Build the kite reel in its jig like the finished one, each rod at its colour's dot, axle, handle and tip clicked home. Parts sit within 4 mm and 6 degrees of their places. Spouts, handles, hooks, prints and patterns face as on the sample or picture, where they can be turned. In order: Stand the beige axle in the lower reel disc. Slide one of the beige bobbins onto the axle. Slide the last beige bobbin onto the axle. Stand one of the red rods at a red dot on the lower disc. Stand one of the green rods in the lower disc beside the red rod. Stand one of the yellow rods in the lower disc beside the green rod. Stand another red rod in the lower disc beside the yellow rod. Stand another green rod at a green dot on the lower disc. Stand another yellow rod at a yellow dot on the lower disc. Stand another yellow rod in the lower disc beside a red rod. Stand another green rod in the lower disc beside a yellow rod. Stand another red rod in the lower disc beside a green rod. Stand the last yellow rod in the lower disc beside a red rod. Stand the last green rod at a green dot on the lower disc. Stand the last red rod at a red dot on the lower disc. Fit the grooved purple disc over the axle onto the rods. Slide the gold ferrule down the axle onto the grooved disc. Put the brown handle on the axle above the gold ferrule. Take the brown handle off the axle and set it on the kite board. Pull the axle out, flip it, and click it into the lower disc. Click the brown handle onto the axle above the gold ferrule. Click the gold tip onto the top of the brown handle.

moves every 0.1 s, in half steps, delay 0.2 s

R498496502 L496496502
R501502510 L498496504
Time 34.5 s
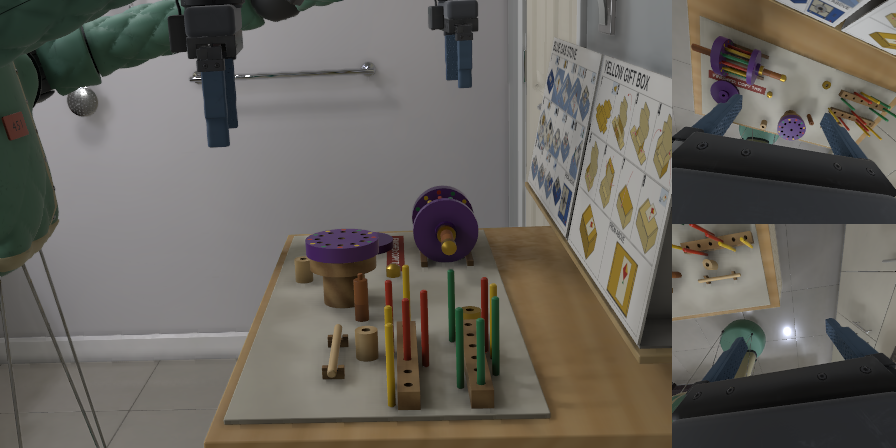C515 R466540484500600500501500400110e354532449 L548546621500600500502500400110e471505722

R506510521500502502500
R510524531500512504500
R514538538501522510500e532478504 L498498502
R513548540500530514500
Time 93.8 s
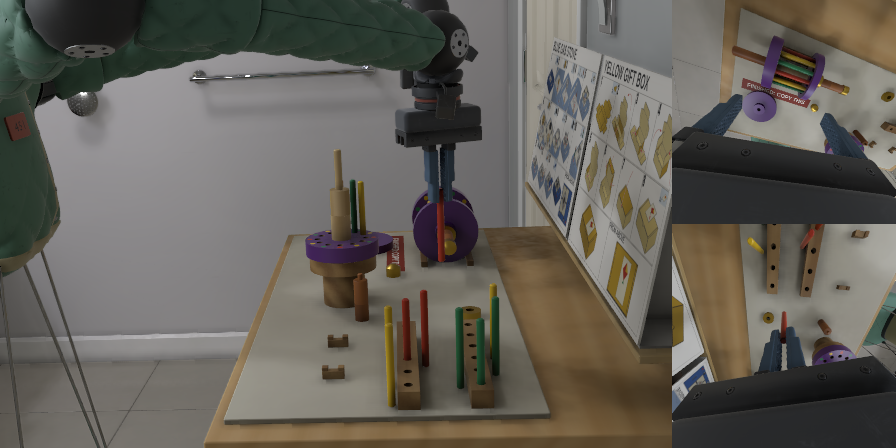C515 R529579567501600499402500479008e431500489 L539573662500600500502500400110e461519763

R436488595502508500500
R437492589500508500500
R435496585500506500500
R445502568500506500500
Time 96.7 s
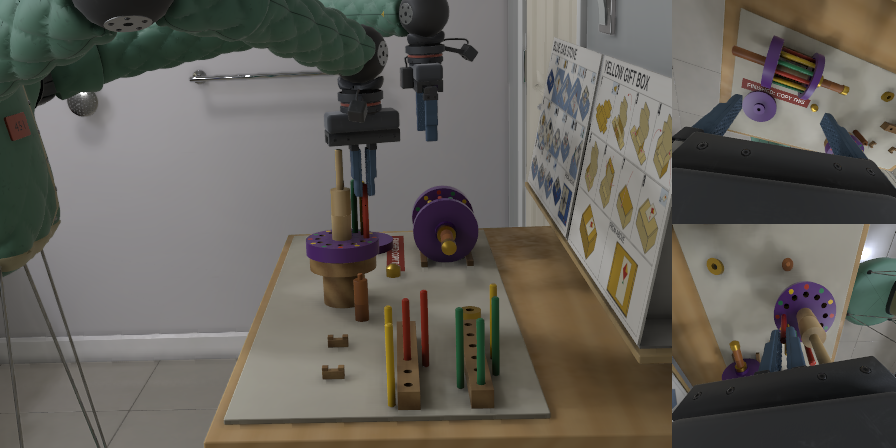C515 R507585600500600500401500488008e438497498 L539573662500600500502500400110e461519763

hold
hold
R496486502
R496474502
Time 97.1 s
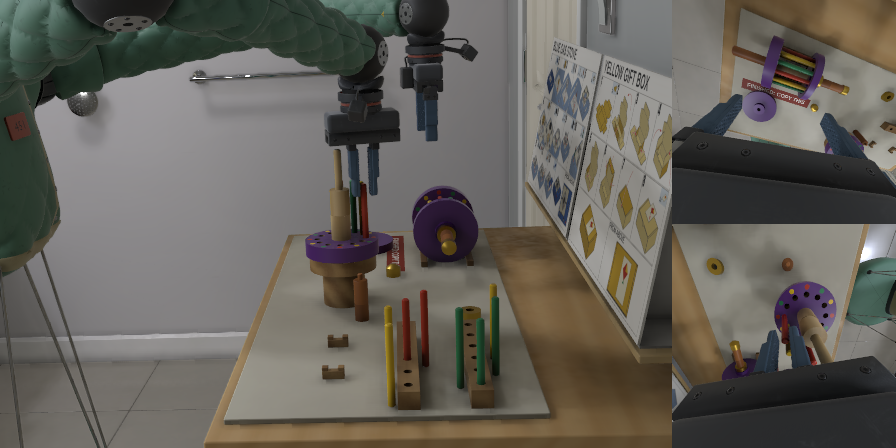C515 R507585600500600500401500488016e438497498 L539573662500600500502500400110e461519763

R498464500
R500462496
R507474477
R516496454e494512487
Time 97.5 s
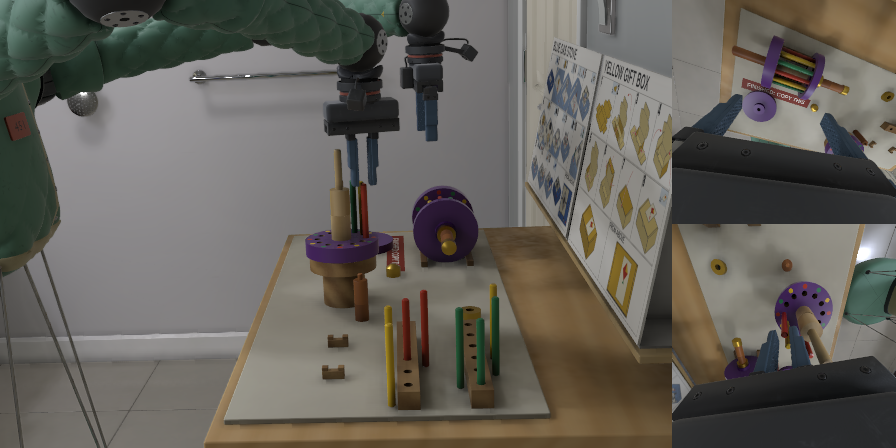C515 R507578599500600500401500488016e436495497 L539573662500600500502500400110e461519763

R525514430500506500500e489522478
R532524415500510500500e487528474
R537528408500514500500
R539526408500514500509
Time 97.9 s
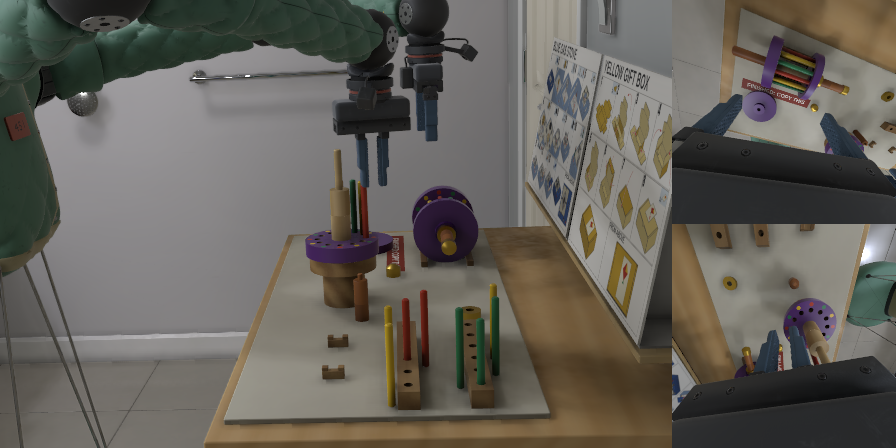C515 R512581585500600500400500492016e431498491 L539573662500600500502500400110e461519763

R539524412498514498500
R541524412498516498500e497526488
R541522410498516500500e499522492
R544522407500516500500e501526492
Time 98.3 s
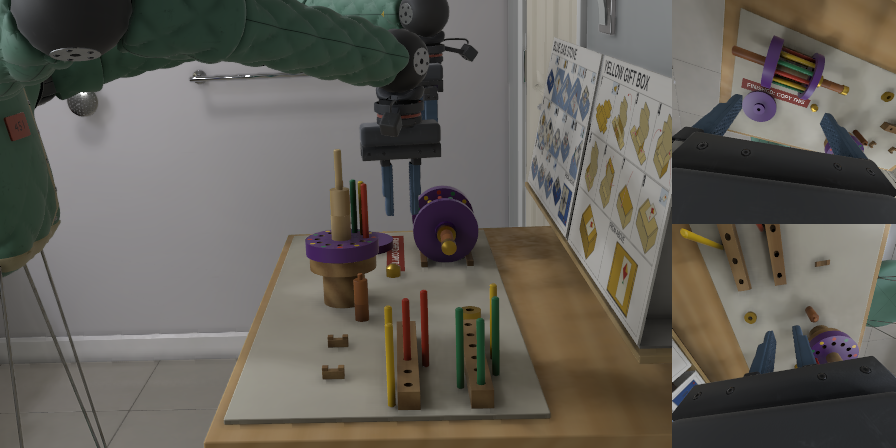C515 R521587566500600500400500502025e427504484 L539573662500600500502500400110e461519763

R543520411500514500500e506526497
R545520409500514500500e508524499
R543520411498514498500e514524504
R545518411498516498500e515524506
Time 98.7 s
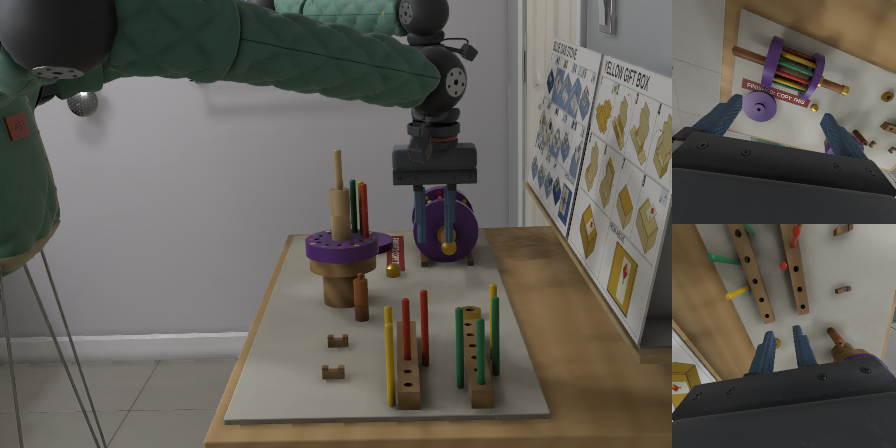C515 R531592545499600501401499514025e424508481 L539573662500600500502500400110e461519763

R542516416498512500500e521524511
R540516422500508500500e523524513
R531512441
R519510462
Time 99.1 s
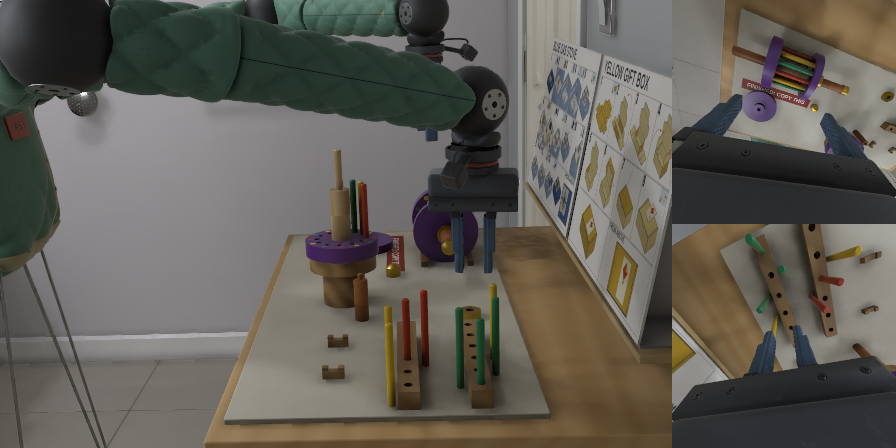C515 R540597527499600500403499522025e425512480 L539573662500600500502500400110e461519763

R508504485
hold
hold
hold
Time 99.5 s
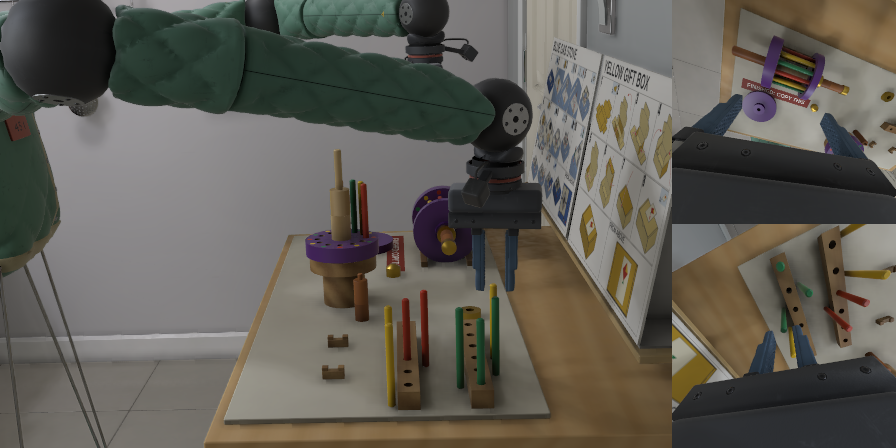C515 R543599521500600501403499523025e425513481 L539573662500600500502500400110e461519763

hold
R498510502
R498524502
R496532502
R498528502
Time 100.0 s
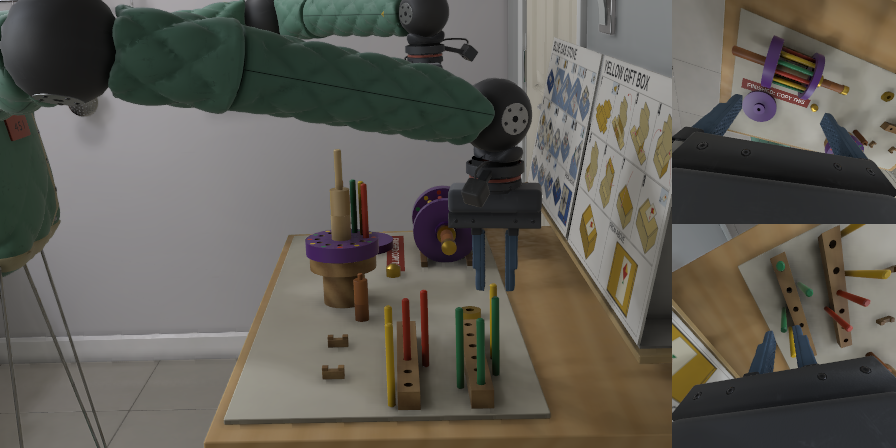C515 R543601521500600500403500523025e426514481 L539573662500600500502500400110e461519763

R498516502
R498502502
hold
R496496502498500500475
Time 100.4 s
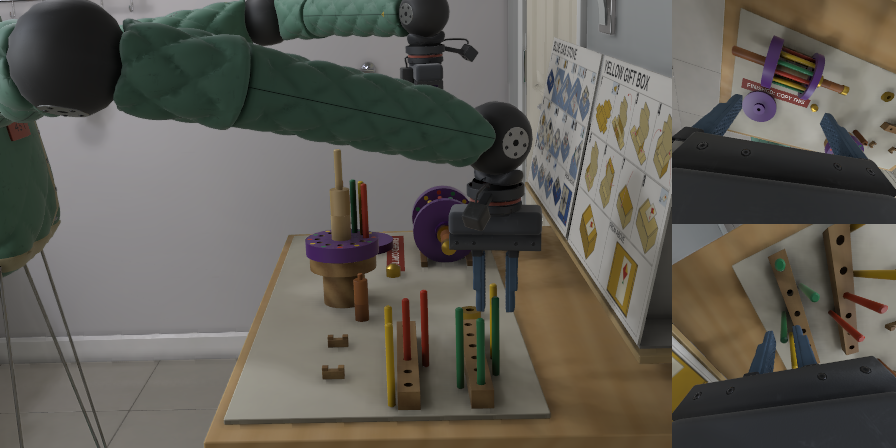C515 R543606521500600500403499523025e426516481 L539573662500600500502500400110e461519763

R498496502
hold
hold
hold
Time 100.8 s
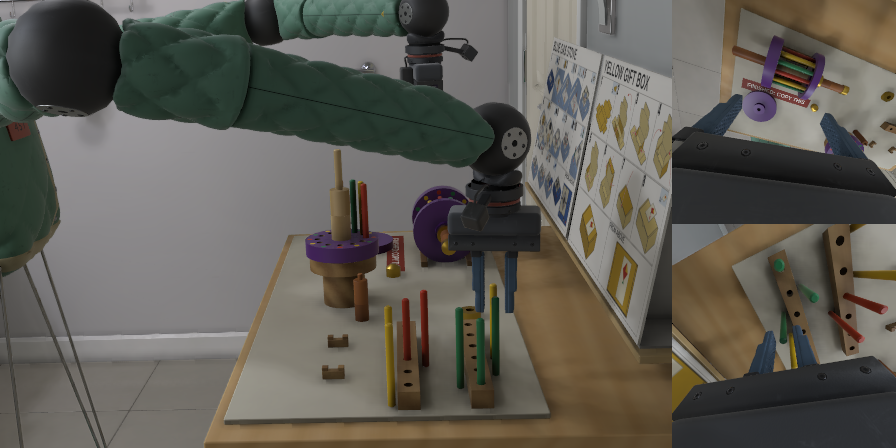C515 R543606521500600500403500523010e427516481 L539573662500600500502500400110e461519763

hold
R498492502
R498480502
R498462502
R496436503e507482511
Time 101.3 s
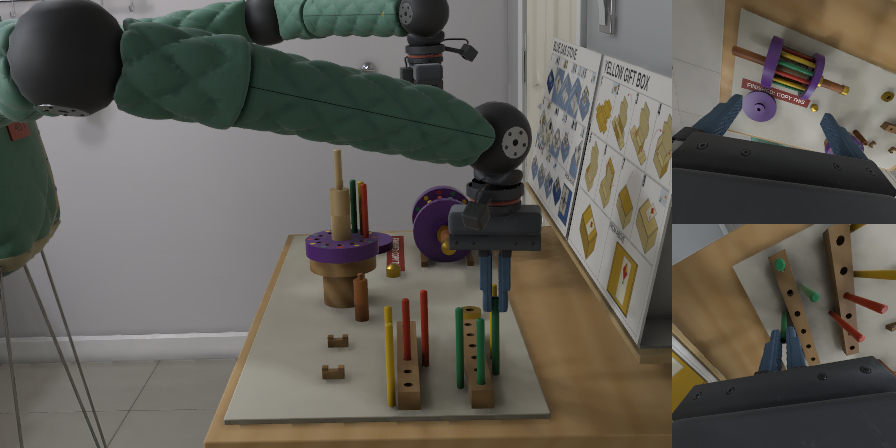C515 R543605521500600500403500523008e426516481 L539573662500600500502500400110e461519763

R491420511e505474511
R477418538500504500500e505474511
R464428566500506500500e503474510
R453442585500510500500e506476513
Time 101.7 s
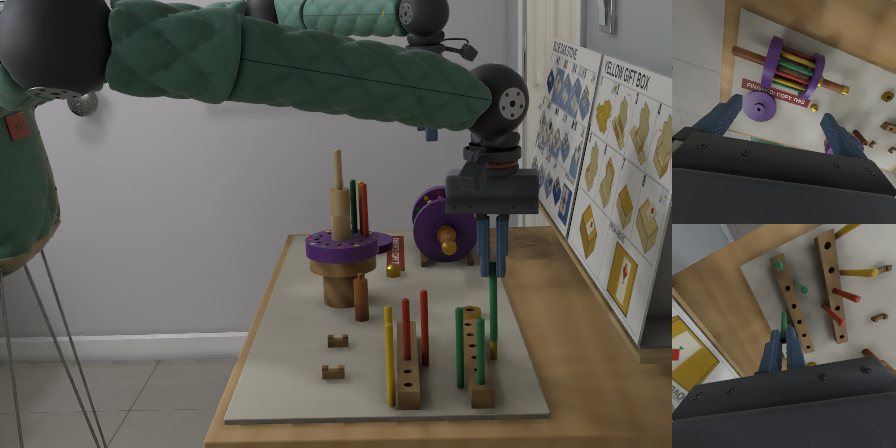C515 R541591524500600500403500524008e424510480 L539573662500600500502500400110e461519763

R450456593500512500500e514478518
R448466596500512502500e516480520
R446468600502512502500e519480523
R443474602502512500500e523482525
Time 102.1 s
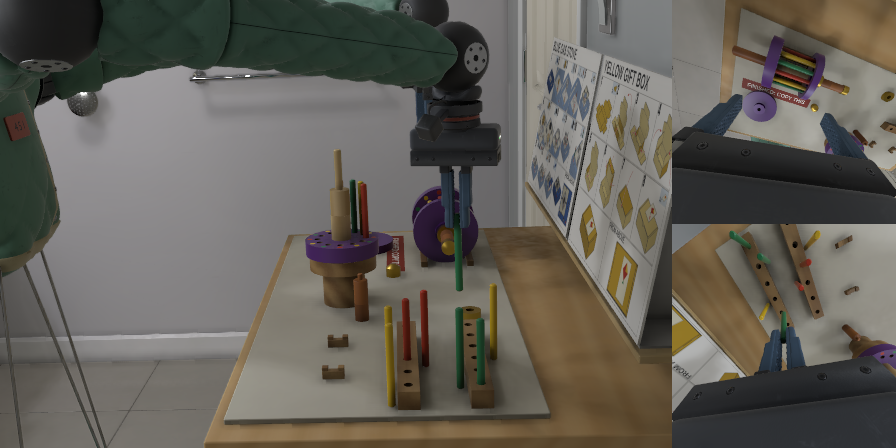C515 R532581543500600499405501531008e422503481 L539573662500600500502500400110e461519763

R446478600500512500500e525482527
R446482600500512500500e528482532
R445484602500512500500e534482536
R445488602500510500500e536482539
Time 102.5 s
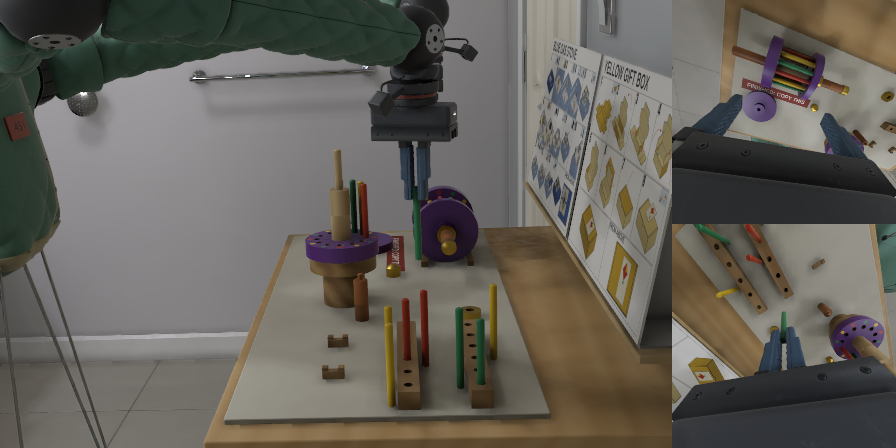C515 R520577565500600500408500540008e424498485 L539573662500600500502500400110e461519763

R443492604502510500500e537484541
R448496596502510500500e539486543
R453502587e539490543
R466510564500504502500
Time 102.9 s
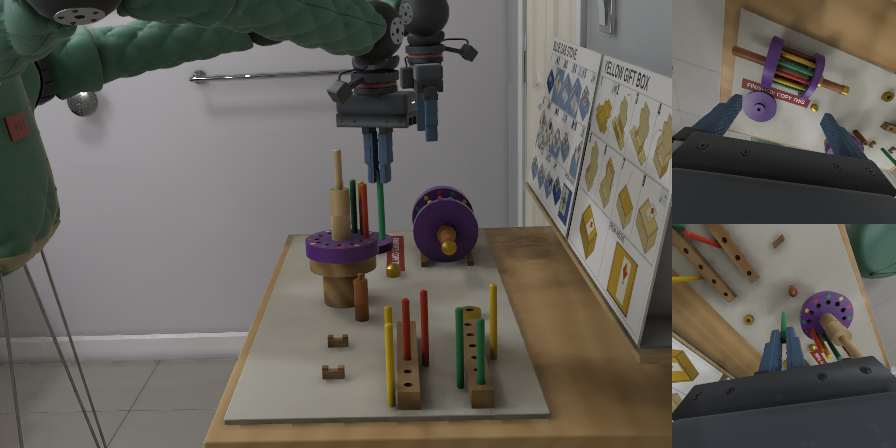C515 R509576586501600500412501547008e429493491 L539573662500600500502500400110e461519763

R482514534
R490508513
hold
hold
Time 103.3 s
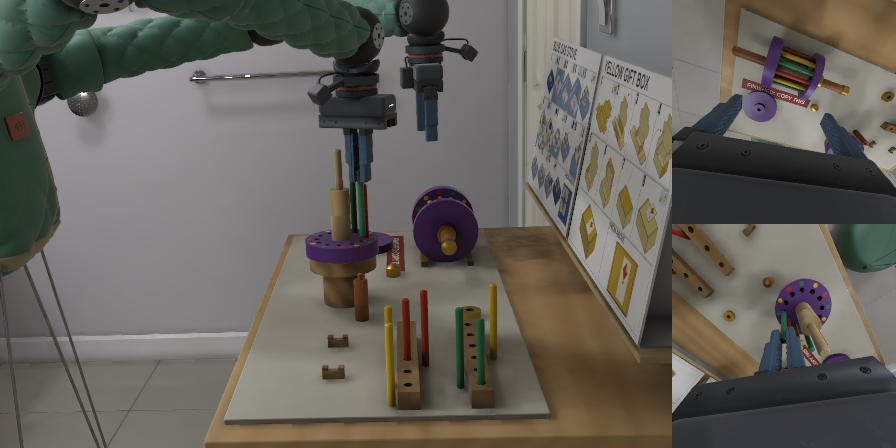C515 R505578595499600500413500549008e433492495 L539573662500600500502500400110e462519763

hold
R500498502
R500502502
R498508502
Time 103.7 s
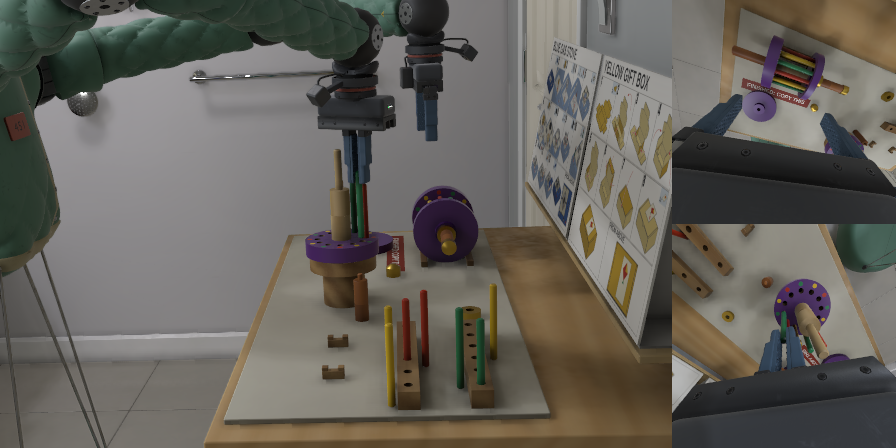C515 R505578595500600500413500548008e433492495 L539573662500600500502500400110e461519763

R498512502
R498518502
R498522502
R498524502
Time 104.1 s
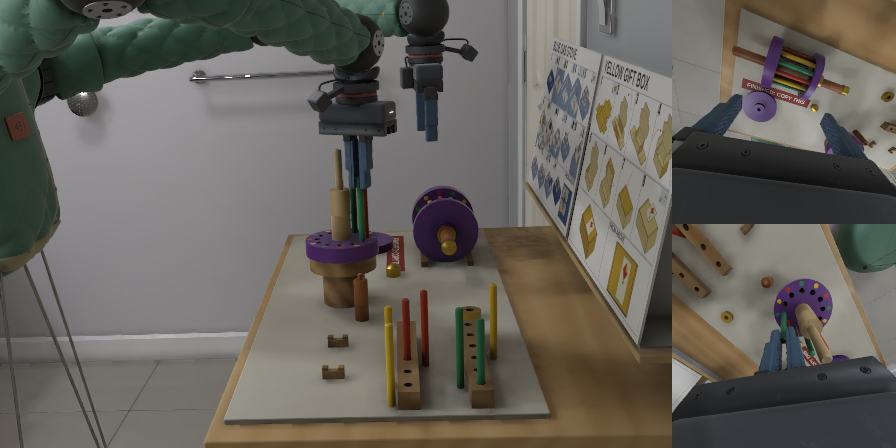C515 R505581595500600500413500548008e434493495 L539573662500600500502500400110e461519763

R498522502
hold
R498502502
hold
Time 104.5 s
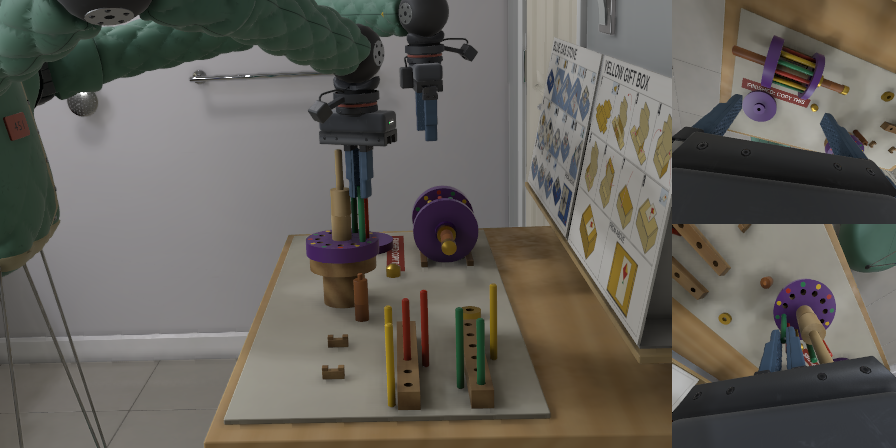C515 R505585595500600500412500548008e434495495 L539573662500600500502500400110e462519763

hold
hold
R496498503500500500510
R496498503500500500508
hold
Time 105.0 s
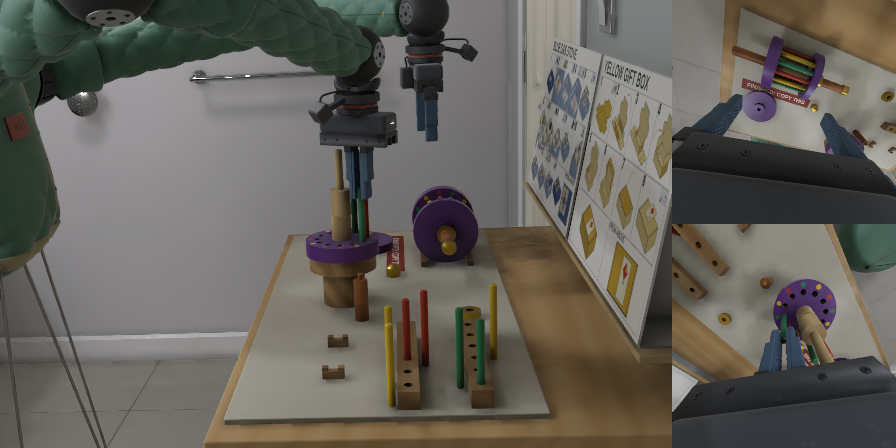C515 R505585595500600500412500548008e434495495 L539573662500600500502500400110e461519763

R498498502
R498488502
R498476502e507492511
R500462500
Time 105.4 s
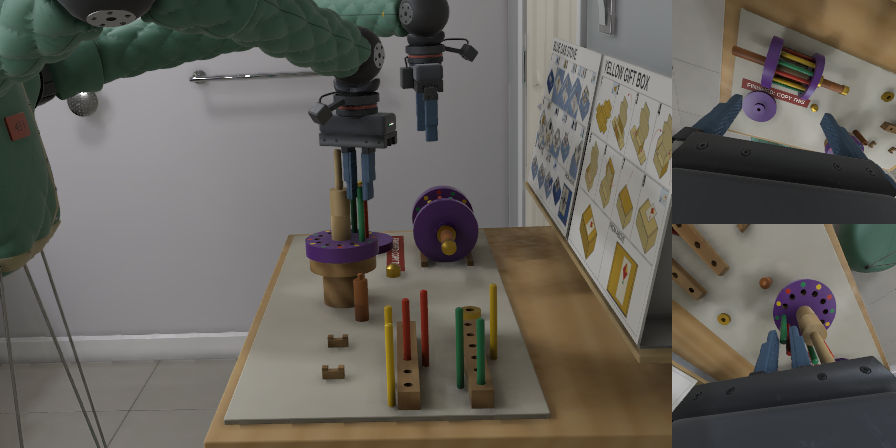C515 R505584595499600500412500548016e434495495 L539573662500600500502500400110e461519763

R500452498
R510460485
R524484465500502500500
R539508444500506500500
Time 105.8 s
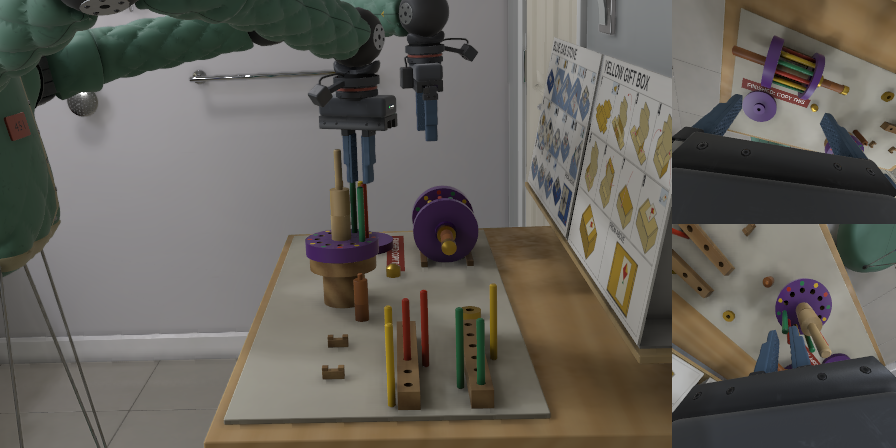C515 R506576594500600500412500548016e432492494 L539573662500600500502500400110e461519763

R549524429500512500500e503526490
R552532424500516500510e505526493
R552536422500516498500e507530493
R550536421498516498500
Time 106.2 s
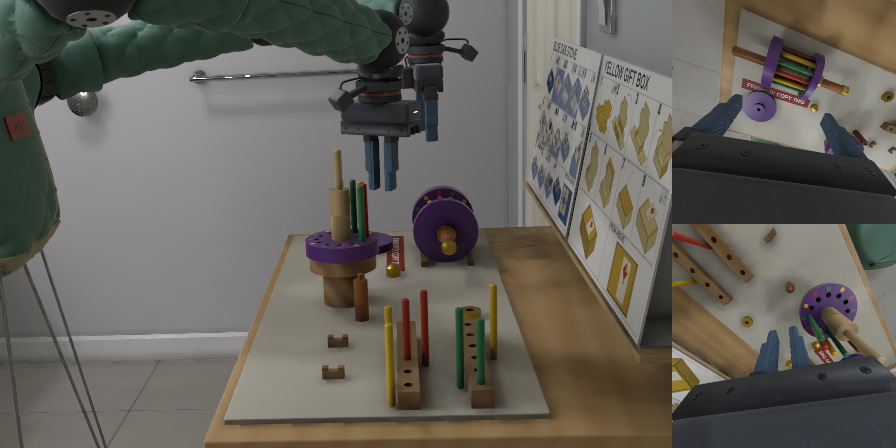C515 R516581579499600500417499555017e430496490 L539573662500600500502500400110e461519763

R550534421498516500500
R552532420498518500500
R552532418500518498500
R552530418500516498500e516530504
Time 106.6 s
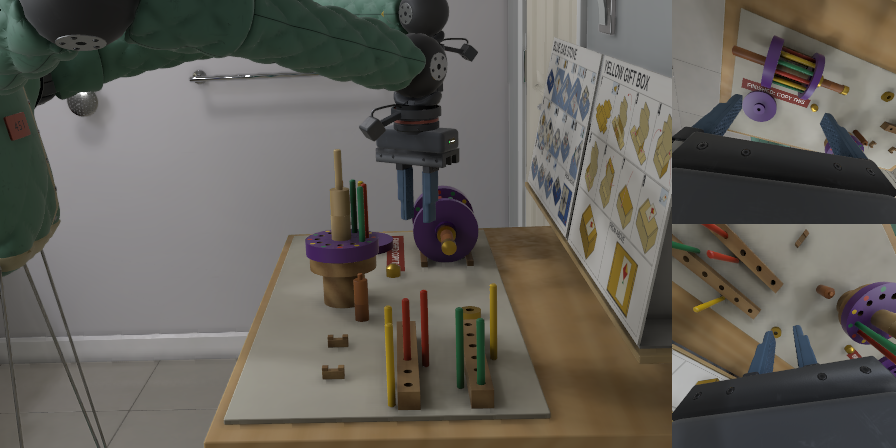C515 R527589562499600500424499565026e429502487 L539573662500600500502500400110e461519763

R552526418500516498500e521524511
R552520420498514498500
R548516423498512498500
R538512438498508500500
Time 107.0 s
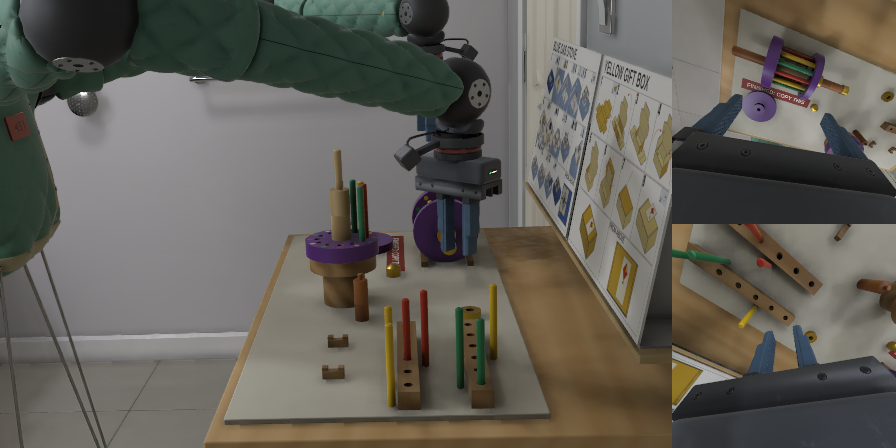C515 R539596544500600501432499573026e429507486 L539573662500600500502500400110e461519763

R523510462
R510504483
R501500494
hold
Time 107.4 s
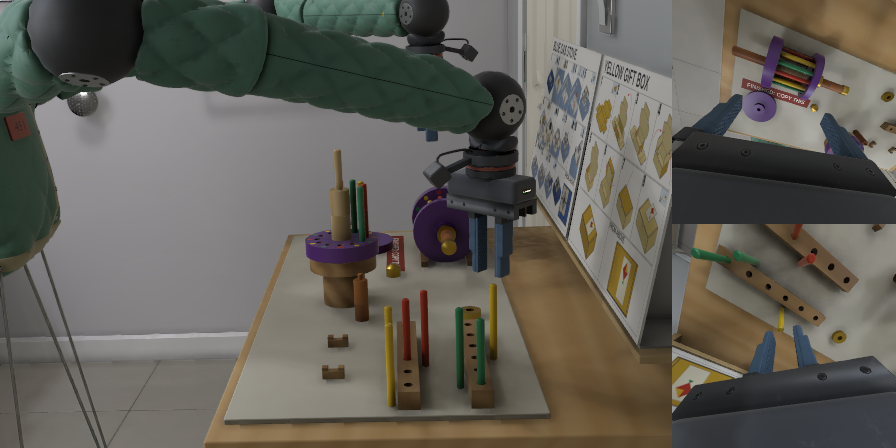C515 R545599534499600500434500576026e431510486 L539573662500600500502500400110e461519763

hold
hold
R498510502
R498524502
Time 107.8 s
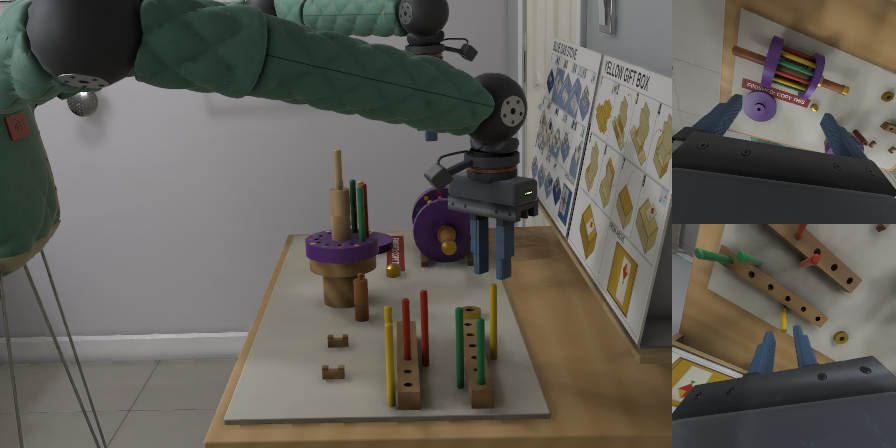C515 R545599534500600500434500576026e431510486 L539573662500600500502500400110e461519763

R498532502e523532513
R498528502e519546506
R498518502
hold
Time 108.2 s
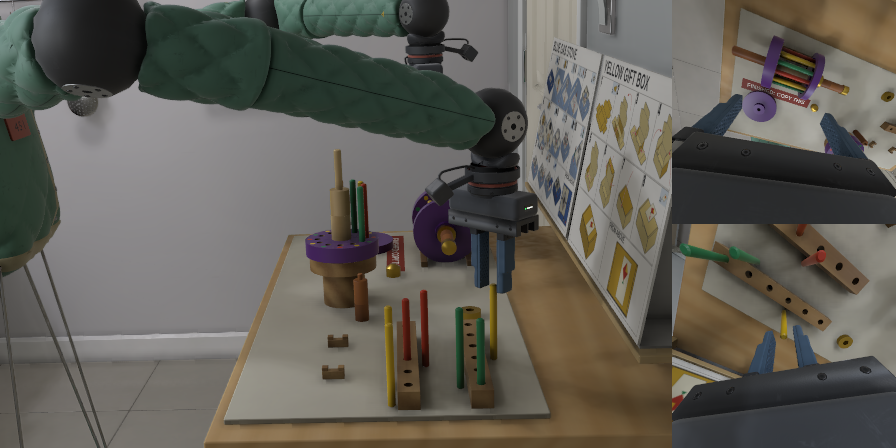C515 R545605534500600500434500576026e432515485 L539573662500600500502500400110e461519763

hold
R496494502500500500474
R498494502
hold
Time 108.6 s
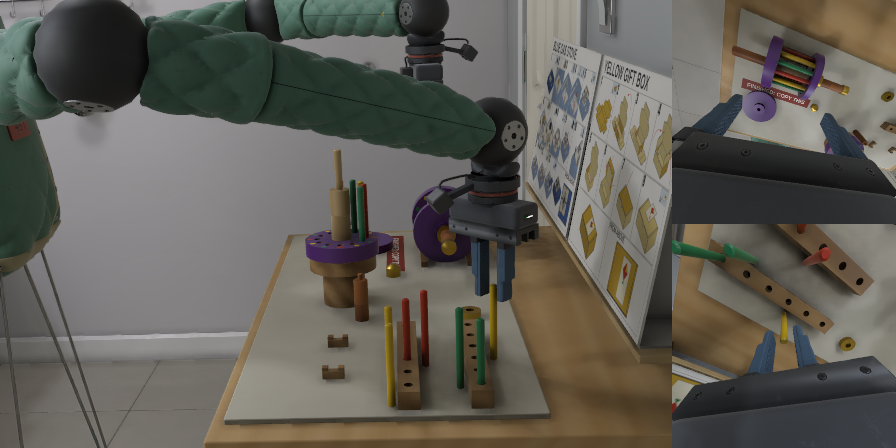C515 R545606534500600500434500576020e432516485 L539573662500600500502500400110e461519763

R498496502
R496494502
R498482502
R498466502
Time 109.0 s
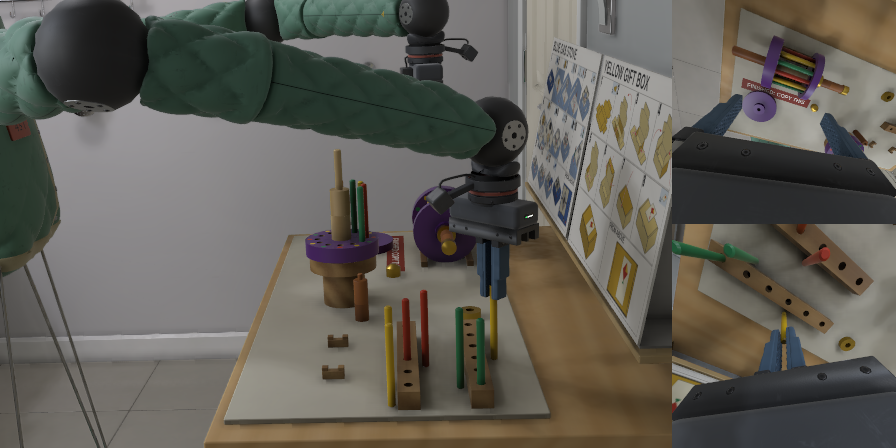C515 R545606534500600500434500576008e432516485 L539573662500600500502500400110e461519763

R496446503
R493432507
R479428524500502500500
R460432544500504500500e497474506
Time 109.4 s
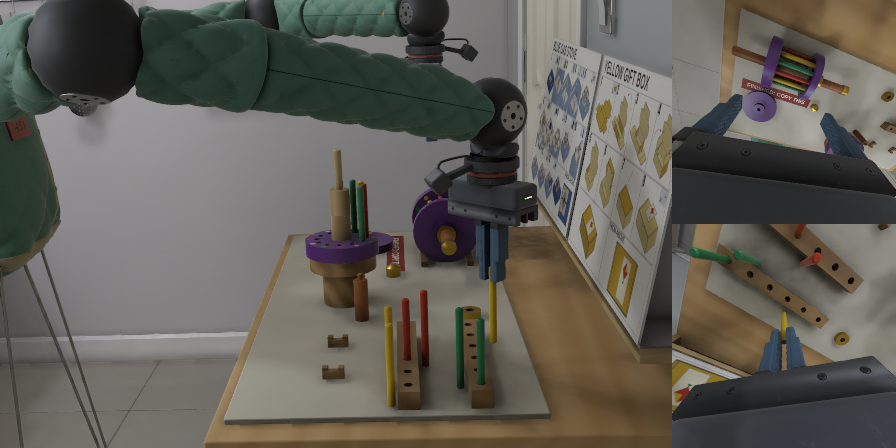C515 R544596534500600500435500576008e430513484 L539573662500600500502500400110e461519763

R444442562500506500500e497472506
R437450571500506500500
R434460577500508500500
R434464579500508502500
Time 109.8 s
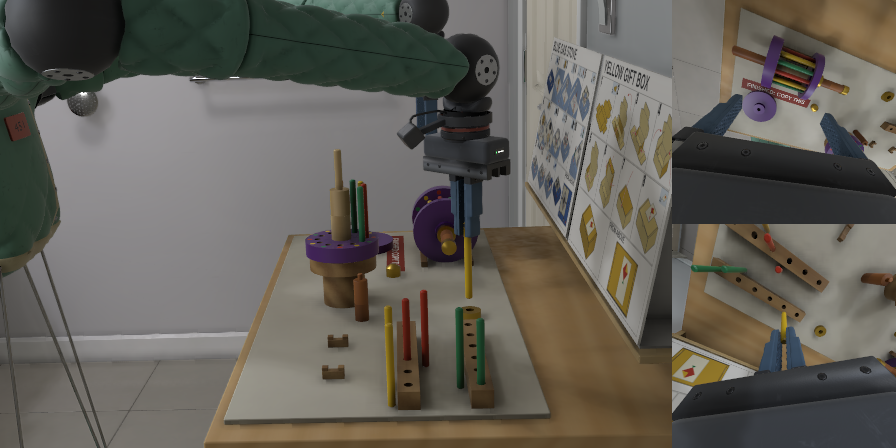C515 R534584546500600500437500578008e425506483 L539573662500600500502500400110e461519763

R434470581500508502500e508482513
R434474581500508500500e510480515
R434478583502506500500e514484518
R436480583502506500500e519486523
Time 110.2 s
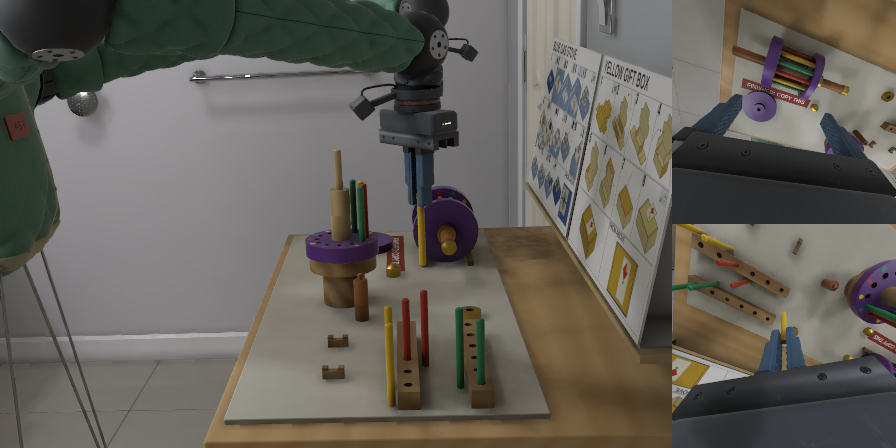C515 R521578563501600499442501582008e424501483 L539573662500600500502500400110e461519763

R435484585500508502500e525484527
R437488585500508502500e528484532
R444496582500506500500e532488534
R455502573500504500500e534494534
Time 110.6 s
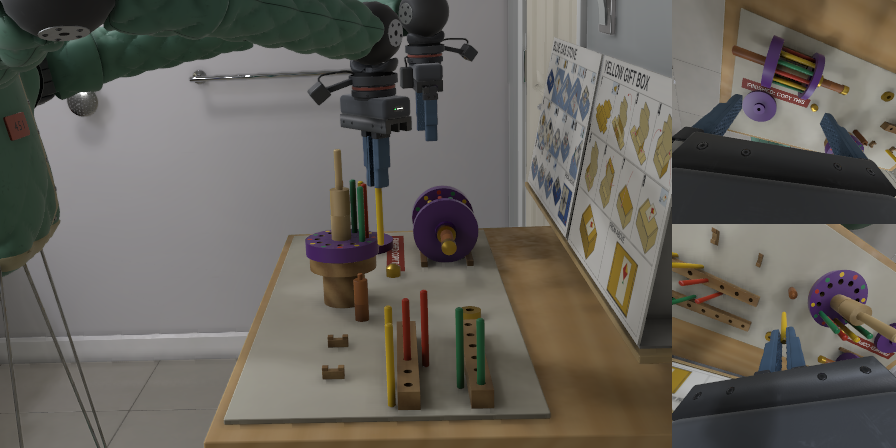C515 R508576580500600500447500585008e426496486 L539573662500600500502500400110e461519763

R470508551e531500528
R484514528e524506519
hold
hold
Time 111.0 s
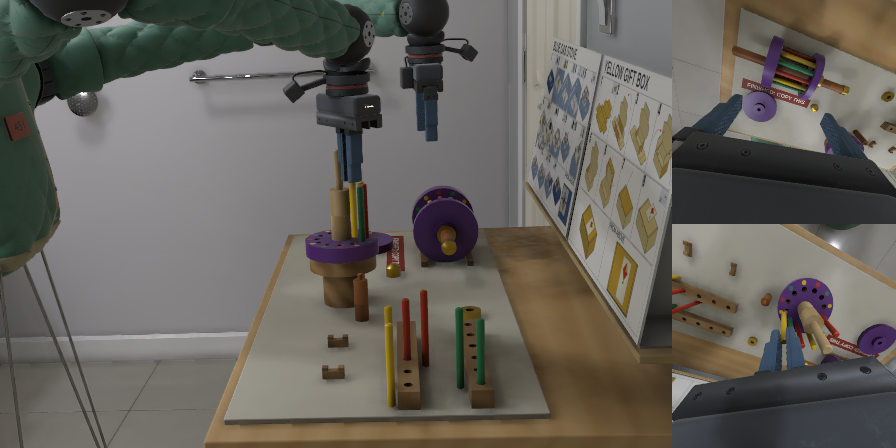C515 R501578591500600500448500586008e429495490 L539573662500600500502500400110e462519763

R498496502
hold
hold
R498500502
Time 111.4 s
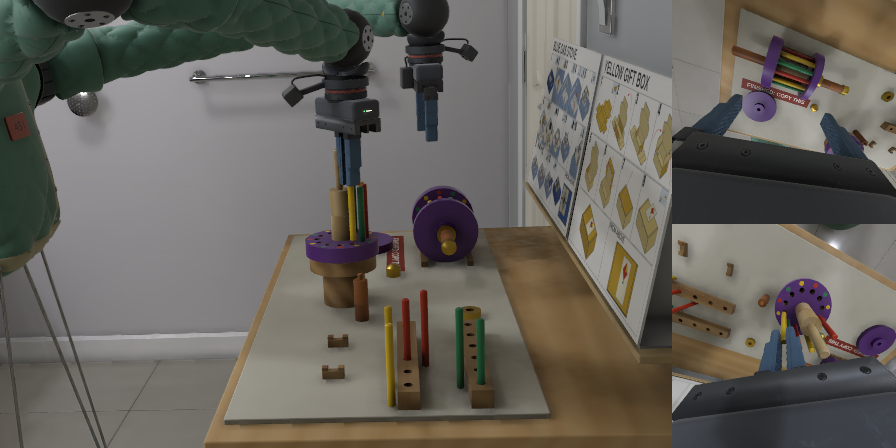C515 R501578592500600500448500586008e430495491 L539573662500600500502500400110e461519763

R498502502
R496506502
R496512502
R498518502
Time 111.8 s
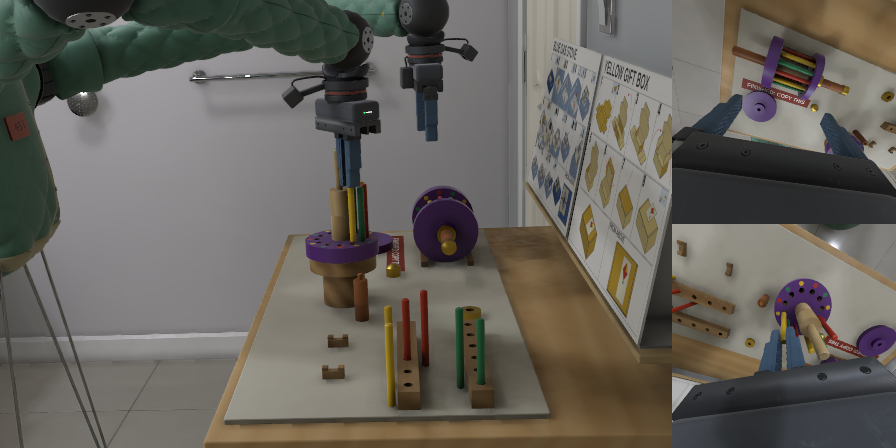C515 R501579592500600500448500586008e430495491 L539573662500600500502500400110e461519763

R498522502
R498524502502500502500
R498522502
hold
